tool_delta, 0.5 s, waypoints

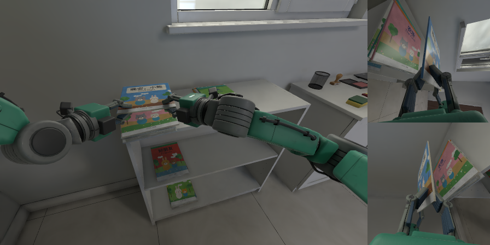R -50 244 404, -70 26 66, 19 97 -18, 5. L -166 244 378, 38 26 89, 9 -97 24, 6. Base. Camera 400, 0 61 79, 100 0 0

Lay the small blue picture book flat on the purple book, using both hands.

R496500501501500500495 L503499497500501501494 B514483462
